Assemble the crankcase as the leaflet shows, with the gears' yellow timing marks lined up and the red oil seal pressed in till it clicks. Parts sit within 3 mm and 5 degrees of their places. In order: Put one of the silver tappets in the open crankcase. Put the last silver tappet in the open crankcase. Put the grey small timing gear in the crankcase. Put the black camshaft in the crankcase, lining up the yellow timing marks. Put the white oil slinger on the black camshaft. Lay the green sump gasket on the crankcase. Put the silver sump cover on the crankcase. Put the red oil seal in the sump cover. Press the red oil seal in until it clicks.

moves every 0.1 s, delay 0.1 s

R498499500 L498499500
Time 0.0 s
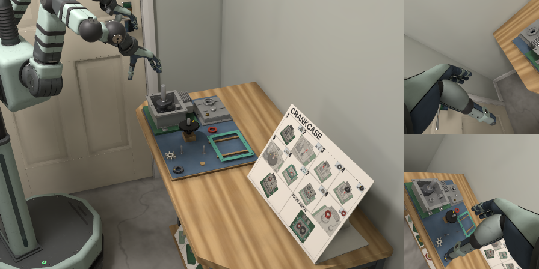C536 R450712633500600500579500561081t513490603i518589604m503590605r489590602e383656651 L424718732500600500421501438081t513510603i518411604m503411605r489410602e339665734

R498496500 L498497500
R498490500e501491500 L498490500e501492499
R498482500e501482500 L498482501e501483500
R498475500e501478500 L498475501e501478499
R498473501e500479499 L498474500e501479498
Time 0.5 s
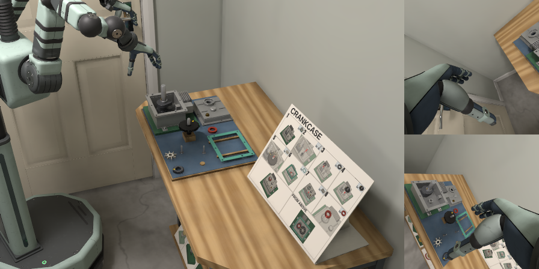C536 R450707633500600500579500561081t513490603i518589604m503590605r489590602e383652651 L424713732500600500421500438081t513510603i518411604m503411605r489410602e339662734

R499475501e500479499 L499476500e501480498
R499479500e501479499 L499478500e501480499
R499482500e502480501 L498481500e501480501
R498488500e504483502 L498488500e502483503
hold
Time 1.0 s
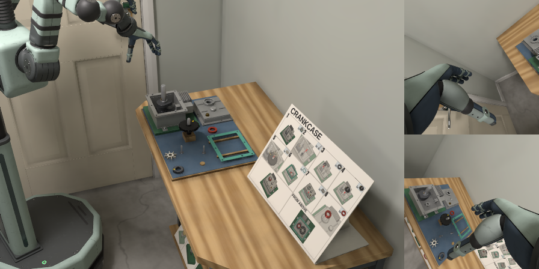C536 R450695633500600500579500561081t513490603i518589604m503590605r489590602e382640651 L424701732500600500421501438081t513510603i518411604m503411605r489410602e339650733

hold
hold
hold
R498498500
B500499499
B501495496
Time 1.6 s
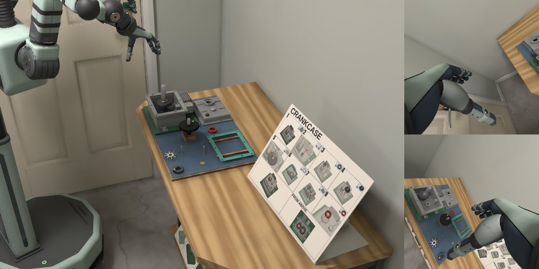C536 R450695633500600500579500561081t513490603i518589604m503590605r489590602e383638651 L424701732500600500421500438081t513510603i518411604m503411605r489410602e339648734

B501488491
B502481486
B502474482
B503468477
B503462473
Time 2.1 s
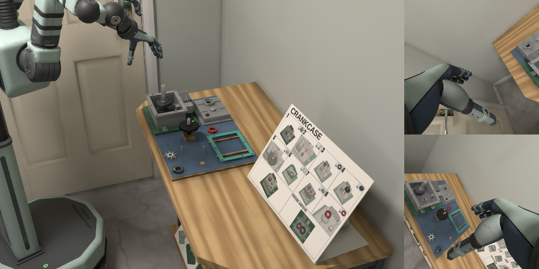C536 R453694623500600500581500558081t513490603i518589604m503590605r489590602e387638643 L431701723500600500419500441081t513510603i518411604m503411605r489410602e346648728

B504457469
B504453465
B504449462
B503445460
B504442458
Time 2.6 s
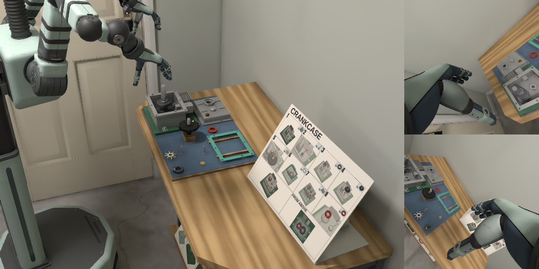C536 R462695589500600500588500548081t513490603i518589604m503590605r489590602e398638617 L451701691500600500413500452081t513510603i518411604m503411605r489410602e368648706

B504440456
B504439455
B504438455
B504438455
B504440456
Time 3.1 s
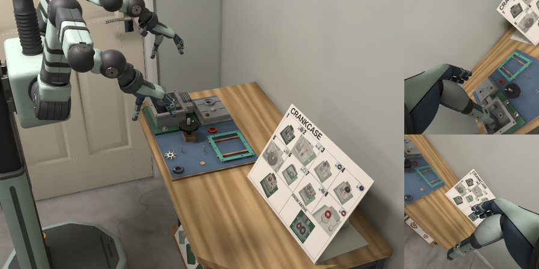C536 R466695541500600500594500533081t513490603i518589604m503590605r489590602e408638580 L472701643500600500406500466081t513510603i518411604m503411605r489410602e392648672

B504442457
B504444459
B504447462
B504451465
B504456467
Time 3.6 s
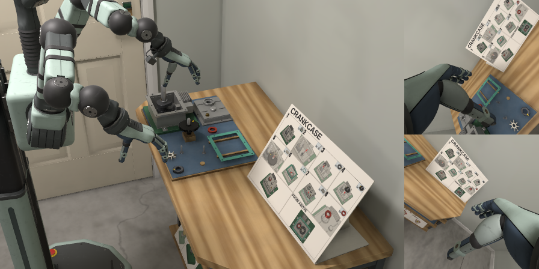C536 R463695496500600500598500518081t513490603i518589604m503590605r489590602e411638544 L485701596500600500402500481081t513510603i518411604m503411605r489410602e410648637

B503461471
B503466475
B502472480
B502479485
B501486490
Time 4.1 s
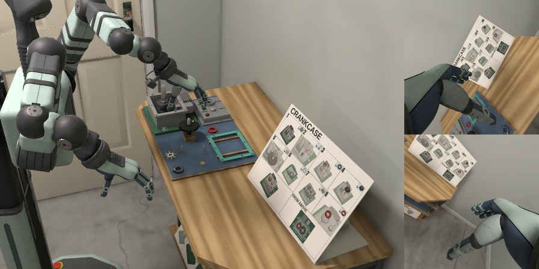C536 R457695467500600500600500508081t513490603i518589604m503590605r489590602e411638520 L489701564500600500400500492081t513510603i518411604m503411605r489410602e419648613

B501493494
hold
hold
hold
hold
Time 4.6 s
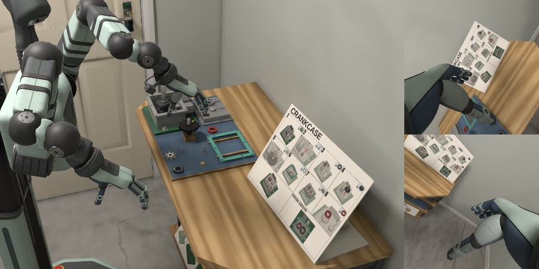C536 R455694462500600500600500506081t513490603i518589604m503590605r489590602e410638515 L490701558500600500400500494081t513510603i518411604m503411605r489410602e421648608

hold
hold
hold
hold
hold
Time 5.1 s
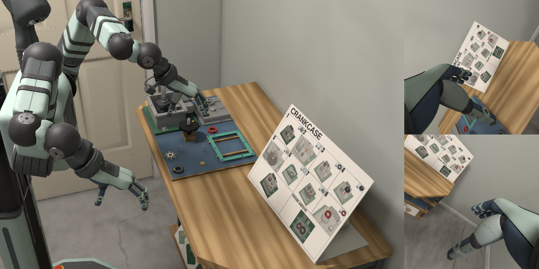C536 R455695461500600500600500506081t513490603i518589604m503590605r489590602e410638515 L490701558500600500400500494081t513510603i518411604m503411605r489410602e421648608

Li499500500m500506500r500501500
Li498500500m500528495r500517501
Li496500500m501547477r501544490
Li496500500m502543464r502553464
Lm503523467r502536457
